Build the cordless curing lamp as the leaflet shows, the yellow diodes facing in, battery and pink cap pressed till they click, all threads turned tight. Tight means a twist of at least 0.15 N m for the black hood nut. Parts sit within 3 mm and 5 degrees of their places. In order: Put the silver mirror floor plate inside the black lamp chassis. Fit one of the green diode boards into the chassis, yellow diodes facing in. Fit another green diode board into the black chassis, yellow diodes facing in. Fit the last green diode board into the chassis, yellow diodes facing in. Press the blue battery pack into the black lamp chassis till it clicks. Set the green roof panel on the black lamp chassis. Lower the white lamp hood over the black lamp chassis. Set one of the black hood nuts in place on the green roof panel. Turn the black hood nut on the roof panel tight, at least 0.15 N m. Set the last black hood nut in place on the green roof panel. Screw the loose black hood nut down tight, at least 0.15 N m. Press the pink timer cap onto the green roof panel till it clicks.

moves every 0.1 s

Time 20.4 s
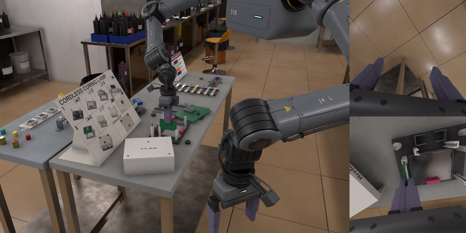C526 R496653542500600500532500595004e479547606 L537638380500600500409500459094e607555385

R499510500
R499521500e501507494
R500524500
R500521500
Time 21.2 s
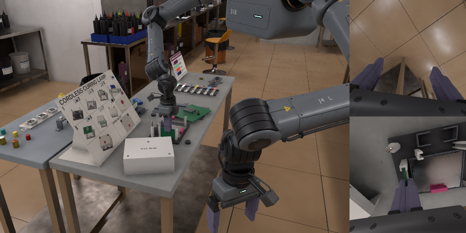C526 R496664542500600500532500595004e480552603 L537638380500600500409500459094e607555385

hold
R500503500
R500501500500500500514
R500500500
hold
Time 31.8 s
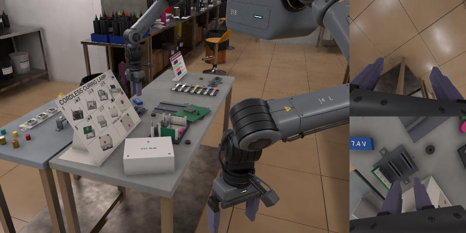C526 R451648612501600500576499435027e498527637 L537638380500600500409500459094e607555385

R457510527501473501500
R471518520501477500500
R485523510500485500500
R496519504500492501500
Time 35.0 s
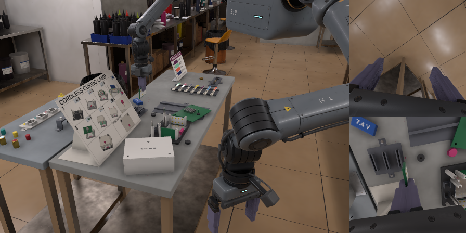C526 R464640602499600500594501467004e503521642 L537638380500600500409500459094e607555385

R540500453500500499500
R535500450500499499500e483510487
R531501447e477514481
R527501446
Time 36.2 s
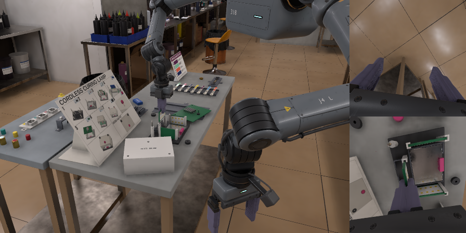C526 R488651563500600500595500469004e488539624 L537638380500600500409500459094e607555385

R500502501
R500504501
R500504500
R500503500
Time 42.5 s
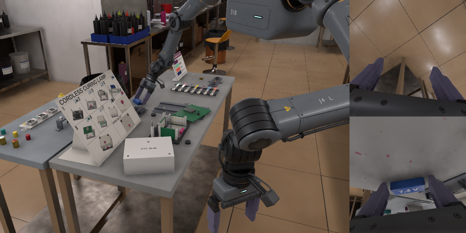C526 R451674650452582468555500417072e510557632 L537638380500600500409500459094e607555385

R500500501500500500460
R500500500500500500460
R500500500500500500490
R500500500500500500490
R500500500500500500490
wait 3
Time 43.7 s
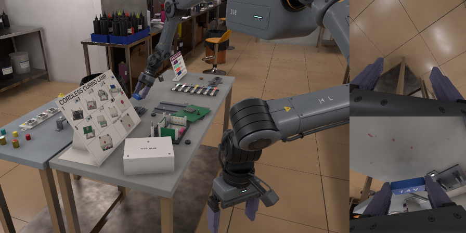C526 R451666650461588472561502421067e504542638 L537638380500600500409500459094e607555385

R504492497515484481500e489464506
R504494497518483480500e487476499
R504495498521481481500e481487491
R502496497525479481500e474496481
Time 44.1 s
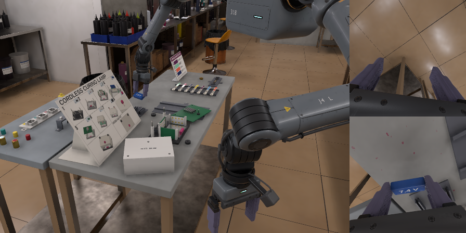C526 R453664649489599488578501437067e499531637 L537638380500600500409500459094e607555385

R499497496530477480500e470508471
R496497496535475481500e468518462
R495497497538474484500e470526456
R494498498539475489500e473532450
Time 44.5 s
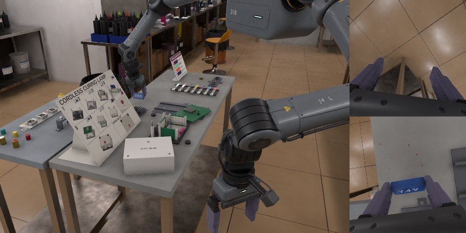C526 R451662648511592538595501470067e486537623 L537638380500600500409500459094e607555385

R494501500539475493500e480539446
R493502500535477496500e490543448
R495505500526483498500e500539458
R497505500516490500500
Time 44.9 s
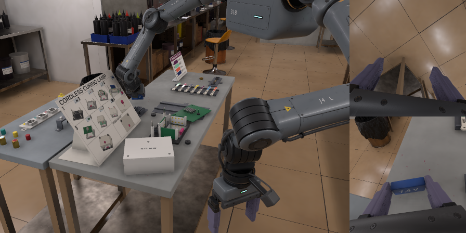C526 R449664648497560580600499504067e481553602 L537638379500600500409500459094e607555385

R499503501507495501500
hold
hold
hold
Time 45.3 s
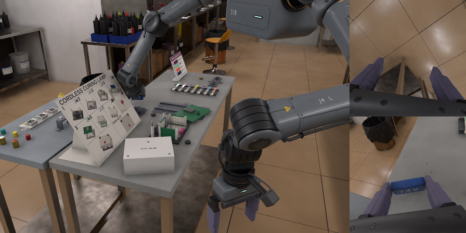C526 R449664648495557582600500506067e481557599 L537638380500600500409500459094e607555385

R500506499
R500512499499500500500
R500512499
R500508500
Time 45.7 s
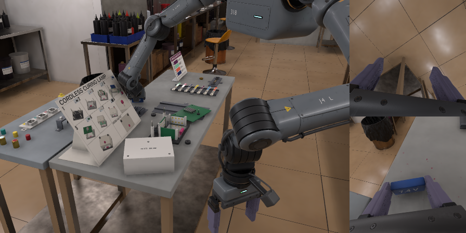C526 R449668648495558581600500506067e483560597 L537638380500600500409500459094e607555385

R500505500
R500504500
R500503500
hold
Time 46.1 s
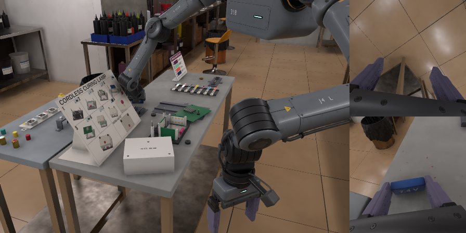C526 R449670648495558581600500506067e484562595 L537638380500600500409500459094e607555385

hold
R500500500499500500525
hold
hold
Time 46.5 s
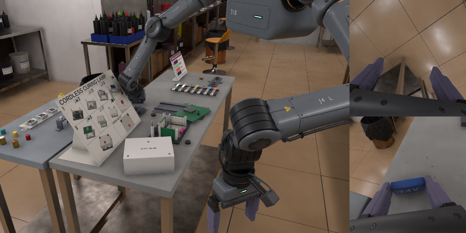C526 R449670648495558581600500506067e484562596 L537638380500600500409500459094e607555385

hold
hold
hold
hold
hold
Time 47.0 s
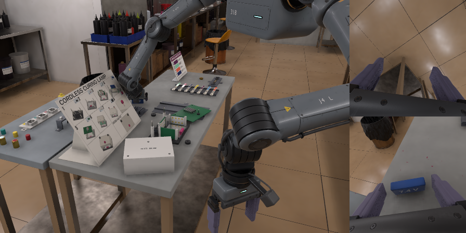C526 R449670648495559581600500506092e484562596 L537638380500600500409500459094e607555385

R499499500499500499500
R499495500492500499500
R499490501482500499500
R499487505471501498500e501440563
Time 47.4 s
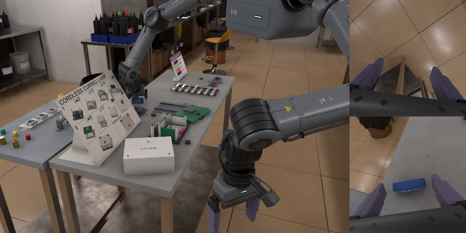C526 R448667648496573569600500506092e482552606 L537638380500600500409500459094e607555385

R502488505462501497500e517442569
R502489503458500497500
R500489502459500497500
R498494499466499498500
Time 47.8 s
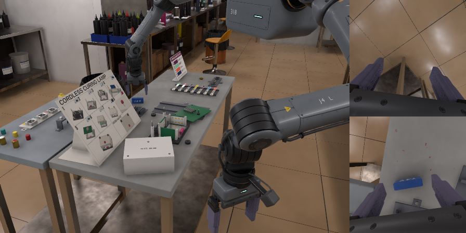C526 R449662650500599517600499506092e491533630 L537638380500600500409500459094e607555385

R498500497476499499500
R500502498487500500500
hold
R500500500499500500500
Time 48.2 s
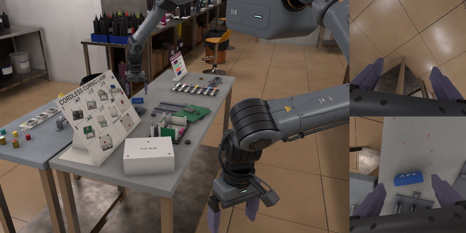C526 R448663649500600500600500506092e494533632 L537638380500600500409500459094e607555385

hold
hold
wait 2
R501509500500499500500
R501518500
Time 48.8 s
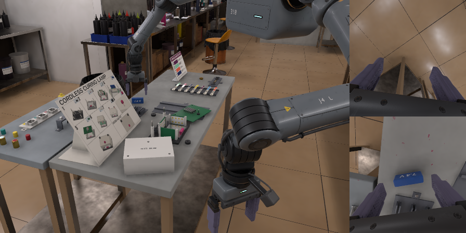C526 R449664650500600500600500507092e493535632 L537638380500600500409500459094e607555385

R500521498500499500500
R499518499500499500460
R500512500500500500460
R500506501500500500460
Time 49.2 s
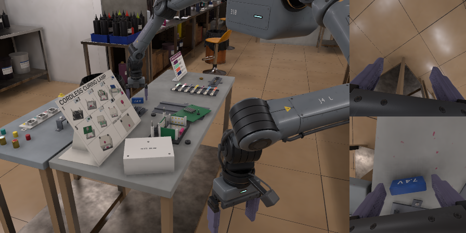C526 R449672649500600500600500508092e492542627 L537638380500600500409500459094e607555385

hold
R500500500500500500460
R500500500501500500460
R500500500501500500490
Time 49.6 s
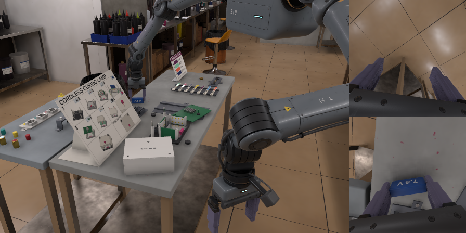C526 R449673649501600501600499508067e492543626 L537638380500600500409500459094e607555385

R500500500500500501490
R500500500500500501490
R500500500500500500500
R500500500
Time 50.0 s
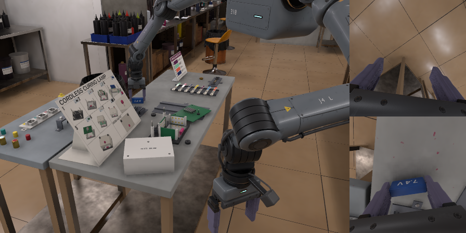C526 R449673649500600501600500508067e492543627 L537638380500600500409500459094e607555385

hold
R500497500
R500484500500498500500
R500468498500494500500
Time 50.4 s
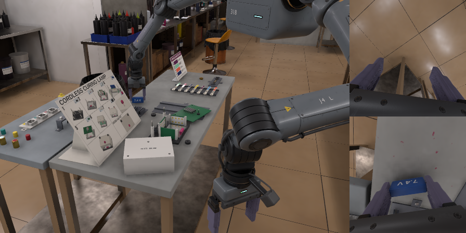C526 R449670649500600501600500509067e492540629 L537638379500600500409500459094e607555385

R504454490500488500500
R510450478500482500500
R516460463499479499500
R520473451499478499500
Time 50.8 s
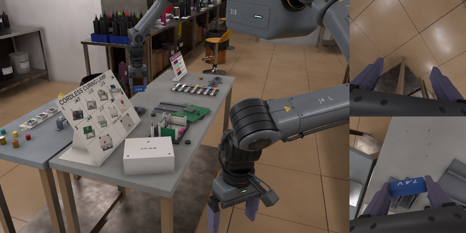C526 R451652642499600501596501529067e501523641 L537638380500600500409500459094e607555385

R522486444500480500500
R524495442500482500500
R524500442500483499500
R524501442500483499500
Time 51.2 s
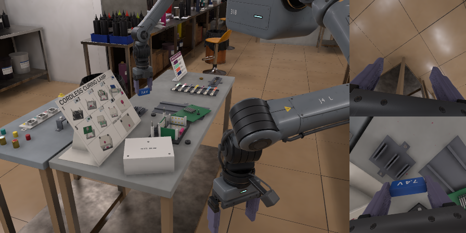C526 R463647615499600501581500559067e503521642 L537638380500600500409500459094e607555385

R524500442499483500500e485503490
R524500442499483500500e482506486
R522499442500484500500e477508481
R525501443500484499500
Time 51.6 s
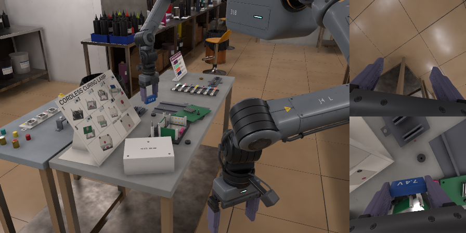C526 R473647589499600501563500578067e495524636 L537638380500600500409500459094e607555385

R523504444499483500500
R522510449500482500500
R516522462500483500500
R509533477500485500500
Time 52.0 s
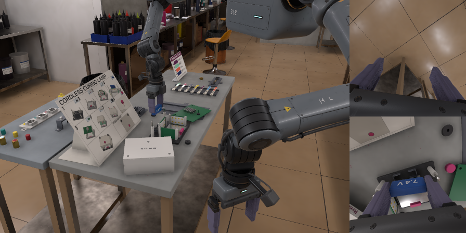C526 R481650569499600500543500590067e483531622 L537638380500600500409500459094e607555385

R504534491500490500500e489519476
R501528498499496500500
R499516500499499500500
R500505501
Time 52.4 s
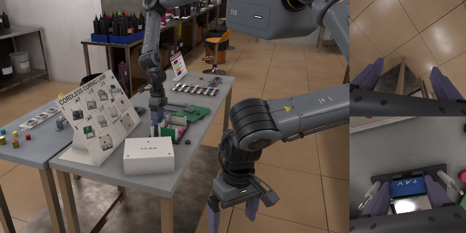C526 R483664564499600500532500595067e480538615 L537638380500600500409500459094e607555385

hold
hold
R499500501500499497500
R499501501499499495500
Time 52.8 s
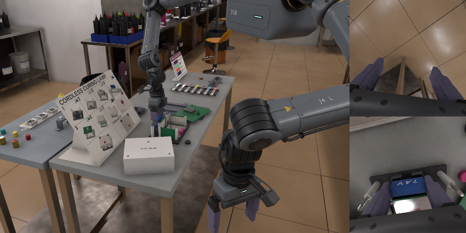C526 R482664565502600500531500595067e480538615 L537638380500600500409500459094e607555385

R498502500499499497500
R500503500
R501503500
R500503500
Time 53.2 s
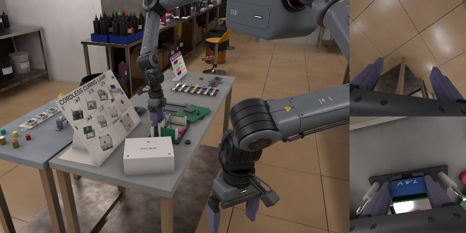C526 R482666565504600499530500595067e480538615 L537638380500600500409500459094e607555385

R500503500
R500502500
R500501500
hold
hold
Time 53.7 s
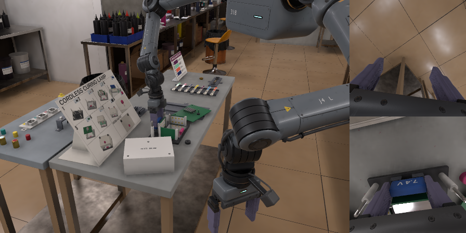C526 R482666565504600499530500595067e480539614 L537638380500600500409500459094e607555385

R499502500
R499505500
R500506500
R500506500
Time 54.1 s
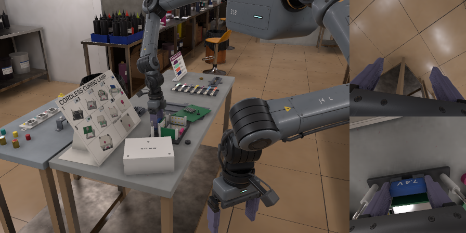C526 R482668565504600499530500595067e480540614 L537638380500600500409500459094e607555385

R500508500
R500508500
R500509501
R500511501
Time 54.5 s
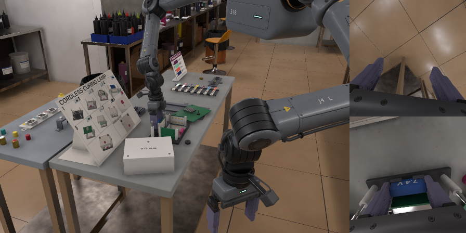C526 R482669565504600498530500595067e480540613 L537638380500600500409500459094e607555385

hold
hold
hold
R500503500
R500500500500500501514
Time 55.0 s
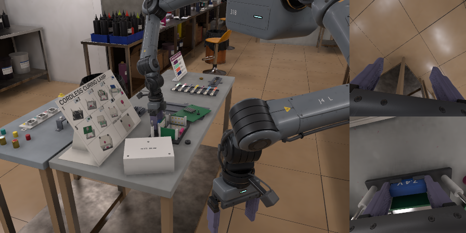C526 R482670565504600499530500595067e480541613 L537638380500600500409500459094e607555385

hold
hold
hold
hold
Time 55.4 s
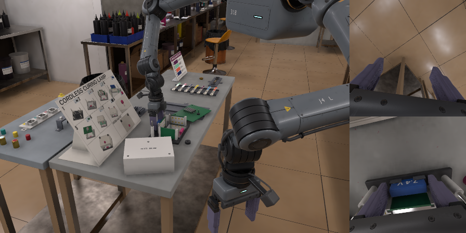C526 R482670565503600499530500595081e480541613 L537638380500600500409500459094e607555385

hold
R500497500
R500485500
R500471501500501500481
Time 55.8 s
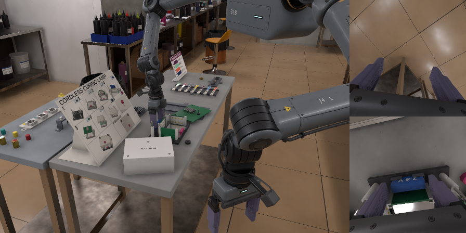C526 R482665565503600499530500595081e480539614 L537638380500600500409500459094e607555385

R504458505500504500500
R509453510500507500500e512473528
R522466524501508500500e519476533
R534483535501508500500
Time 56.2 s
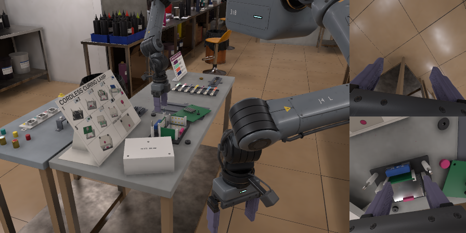C526 R489649572503600499540500592062e486529626 L537638380500600500409500459094e608555385

R541494541501508501500
R541499542500507501500
R540501543500507500500
R540500543500508500500
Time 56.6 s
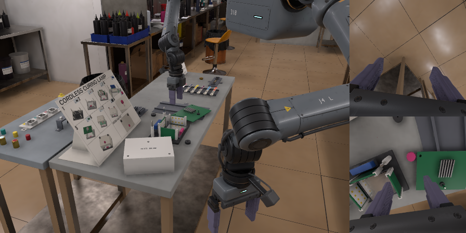C526 R507648590502600499550500587062e503523642 L537638380500600500409500459094e607555385

R540501543501508501500
R539503541501507501500e528481516
R532513534500507501500
R523523526500507501500
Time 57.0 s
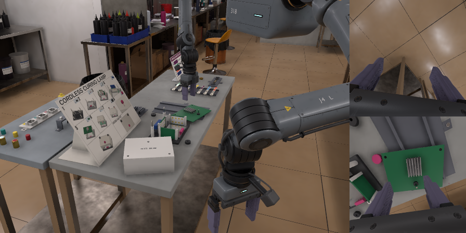C526 R523652607500600500560499580062e515517649 L537638380500600500409500459094e607554385

R513527514500505501500
R505524505e487520491
R501514500500501500500e494513495
R501504500e500504499
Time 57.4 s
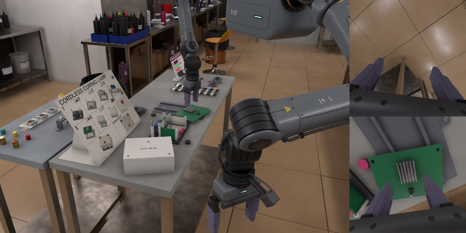C526 R525660609500600500562500578062e511524646 L537638380500600500409500458094e607555385

hold
hold
R499508500
R499515501500500499500
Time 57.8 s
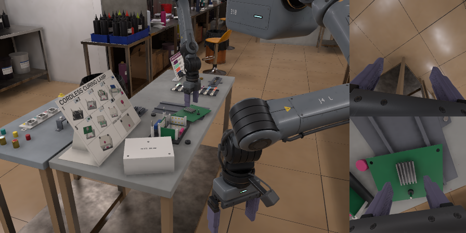C526 R525661610500600500562500578062e510525646 L537638380500600500409500459094e607555385

R500518500
R500519499
R501518500
R500515500500500500460
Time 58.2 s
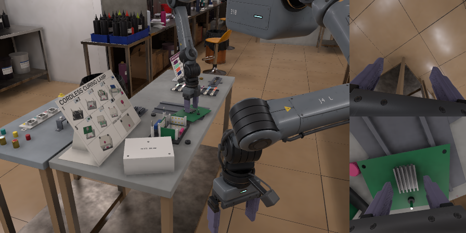C526 R525670609501600500562499578062e507532642 L537638380500600500409500459094e607555385

R500510500500500500460
R500505500500500500460
hold
hold
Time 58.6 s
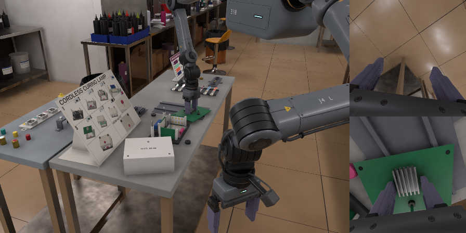C526 R525672609501600500562499578051e506535641 L537638380500600500409500459094e607555385

R500500501500500500460
R500500500500500500460
hold
R500500500
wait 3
R500484499500499500500
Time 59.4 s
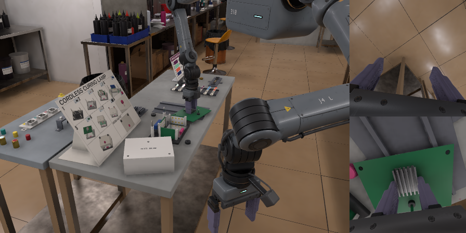C526 R525672609501600500562499578039e506535641 L537638380500600500409500459094e607555385

R498466497500497500500
R493453490500494500500
R488450479500491500500
R482460465500489500500
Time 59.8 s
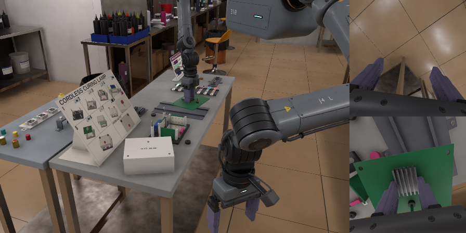C526 R523654605501600501555499583039e512520647 L537638380500600500409500459094e607555385

R476473454500489500500
R471486446500490500500
R470495445500491500500
R471499446500491500500
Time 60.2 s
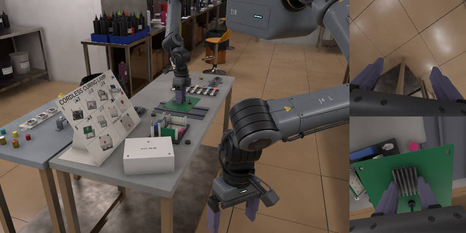C526 R509646580500600500540499592039e503527641 L537638380500600500409500459094e607555385

R473501450500492500500
R479505462500494500500
R487509476500496501500
R496507490
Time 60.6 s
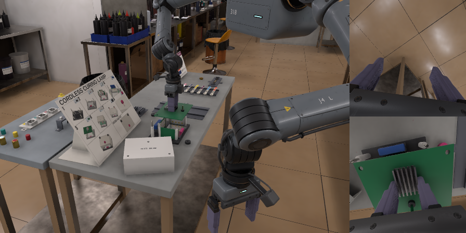C526 R501648566500600501533499595039e491538629 L537638380500600500409500459094e607555385

R500502498500499500500
hold
hold
R493501495
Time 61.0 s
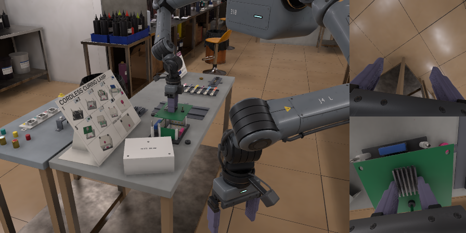C526 R501649565500600501532499595039e491538628 L537638380500600500409500459094e607555385

R488502489
R486502488
R489502490
R494502495
